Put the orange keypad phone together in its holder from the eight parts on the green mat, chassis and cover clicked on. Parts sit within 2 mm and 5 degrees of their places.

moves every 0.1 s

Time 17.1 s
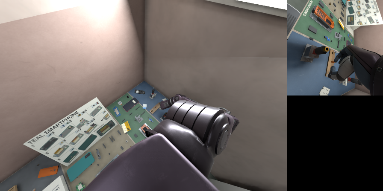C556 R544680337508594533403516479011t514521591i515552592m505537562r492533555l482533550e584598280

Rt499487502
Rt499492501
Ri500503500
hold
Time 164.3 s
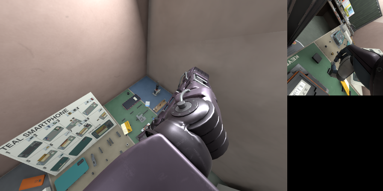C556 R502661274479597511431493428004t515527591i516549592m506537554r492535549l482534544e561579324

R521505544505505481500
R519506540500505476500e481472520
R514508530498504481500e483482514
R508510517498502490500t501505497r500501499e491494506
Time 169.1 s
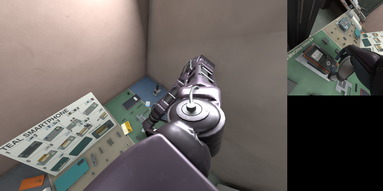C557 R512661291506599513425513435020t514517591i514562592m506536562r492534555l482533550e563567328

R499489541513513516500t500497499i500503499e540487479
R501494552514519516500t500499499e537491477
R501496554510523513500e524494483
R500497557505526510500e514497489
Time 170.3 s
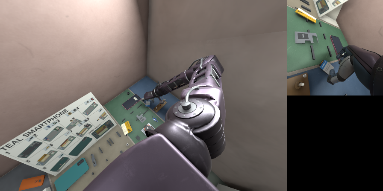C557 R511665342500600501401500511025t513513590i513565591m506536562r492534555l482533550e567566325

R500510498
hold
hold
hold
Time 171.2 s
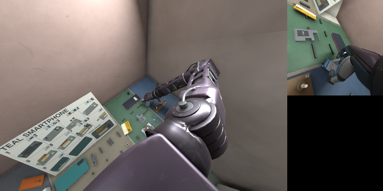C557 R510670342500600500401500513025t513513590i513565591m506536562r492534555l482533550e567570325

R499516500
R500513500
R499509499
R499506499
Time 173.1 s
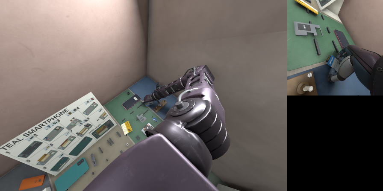C557 R510675343500600500401499513019t513517590i514562591m506536562r492534555l482533550e565576324

Rt500499500i500500501
R500501499t500500499i500498500r500500499
Rt500502500i501496499m500500497r500500497l500500498
Rl501500498
Rt500504500i500495499
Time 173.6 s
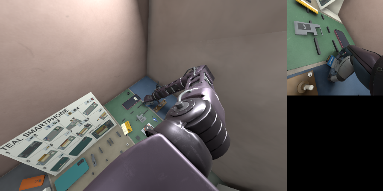C557 R510676343500600500401500513019t513517590i514560591m506536559r492534553l482533548e565576324

Ri500495499m500500497r500500498l501501498
Rr500500498l500500498
Rm500500497r500500498
R499499500m500500498r500500498l500500498
R499497499
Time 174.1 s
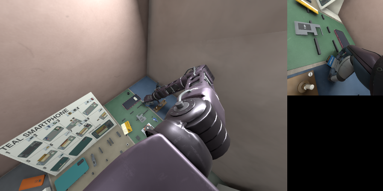C557 R510675342500600500401500513018t513518590i514560591m506536556r492533550l482533546e565576324

R500494499i501496499m500501498r500501499
R500491499t500502499i500497499m500501500l500501500
R499489499
R499489500m500500502r500501501
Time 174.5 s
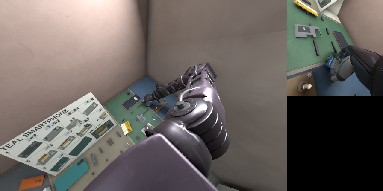C557 R511672342500600500401500513018t513518591i514560591m506537555r492534549l482534545e566573324

R499490500l500500501
R499493499
R499497499499500500500
hold
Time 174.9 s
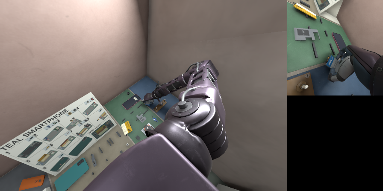C557 R510670342500600500401500513018t513518591i514560591m506537557r492535550l482534546e566571325

hold
hold
R499487499
R499475499
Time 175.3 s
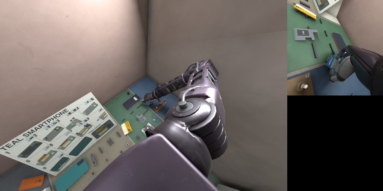C557 R510668342500600499401500513018t513518591i514560591m506537557r492535550l482534546e566569325

R499470500
R499475499
R500485500
R500494500
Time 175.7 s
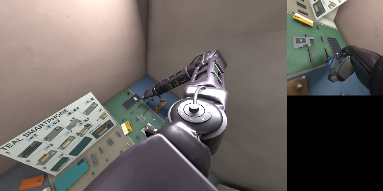C557 R510659343500600500401500513018t513518591i514560591m506537557r492535550l482534546e568560326

hold
hold
hold
B499505500
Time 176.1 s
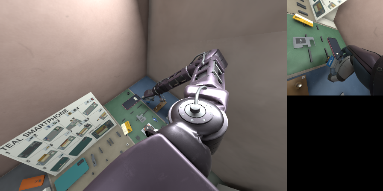C557 R510659342500600500401500513018t513518591i514560591m506537557r492535550l482534546e568560326

B498513500
B496522500
B494531500
B492540500
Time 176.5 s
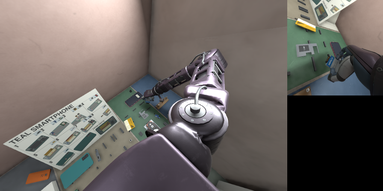C557 R510659342500600499401500513018t513518591i514560591m506537557r492535550l482534546e569560327

B490547500
B489553500
B488558500
B488564500
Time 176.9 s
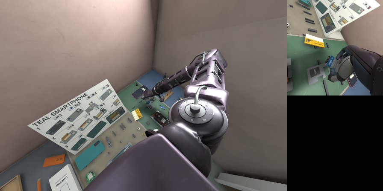C557 R510659342500600499401500513018t513518591i514560591m506537557r492535550l482534546e570560329

R499499499 B487567500
B487569499
B486570499
B486569500
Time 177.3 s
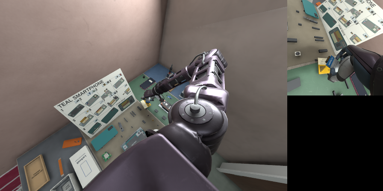C557 R510659342500600500401500513018t513518591i514560591m506537557r492535550l482534546e570560330

B486567500
B487564500
B488561500
B490554500
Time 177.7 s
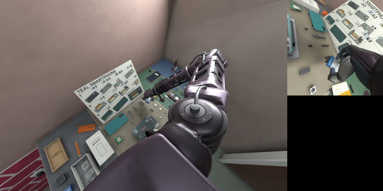C556 R511658343500600500401500513018t513518591i514560591m506537557r492535550l482534546e570560329

B491549500
B492542500
B493533500
B495524500
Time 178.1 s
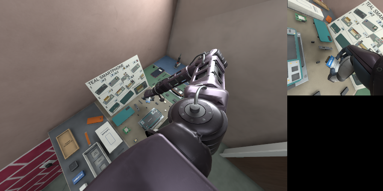C556 R511658343500600500401500513018t513518591i514560591m506537557r492535550l482534546e570560328

B497515500
hold
hold
hold
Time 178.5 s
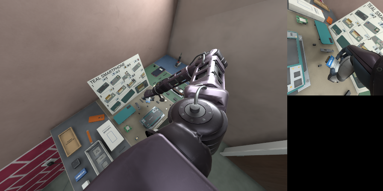C557 R511659343500600499401500513018t513518591i514560591m506537557r492535550l482534546e568560326

Rt501502499i500498500 B500501500
hold
Re504502497
hold
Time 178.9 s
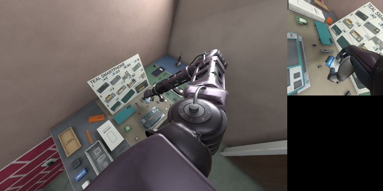C556 R510658342500600500401500513018t514518591i514560592m506537557r492535550l482534546e569560326

Re505504496
hold
Re504506496
hold
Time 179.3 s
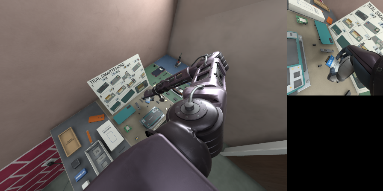C557 R511659342500600499401500513018t514518591i514560592m506537557r492535550l482534546e570562325

Re505506495
Re506506494
R505497501501502500500
R514493505502505500500
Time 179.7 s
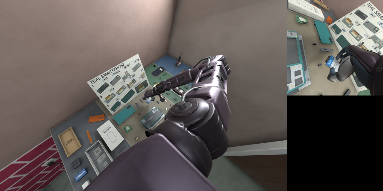C557 R512658343500600500401500515018t514518591i514560592m506537557r492535550l482534546e572564323

R523492509505510501500
R532495511511518501500
R537497512516524502500
R537497512520527503500
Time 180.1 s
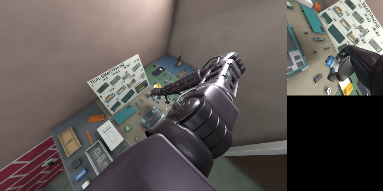C557 R526656349500599517409493540018t514518591i514560592m506537557r492535550l482534546e579559319

R535497512520530505500
R536499513517533505500t499502499i500497499
R537499514513535506500t499504499i501495499
R538499515508536508500m500500499r499500499l500500499
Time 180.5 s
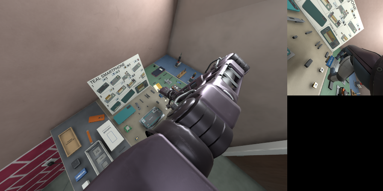C557 R541656355505593536437475573018t513518591i514560592m506537557r492535550l482534546e580559317

R537499515505537510500i501494498
R536499515504537510500t501505498m500500498r500501498
R535499515504537510500l500501499
R536499515504537511500i501495499
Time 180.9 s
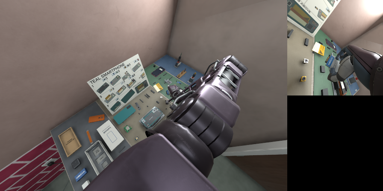C557 R556655361510592537485464592018t514518591i514560592m506537555r492536549l482535545e580561317

R536500515503537511500
R537500516498537512500
R536501517492535513500
R536501517486532514500
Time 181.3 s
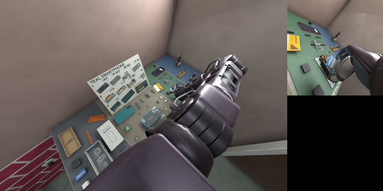C557 R572656367511596526537471588018t514518591i514560592m506537555r492536549l482535544e580560317

R535503516482529515500
R530509514480525515500
R524515513481523514500
R513520508487517510500
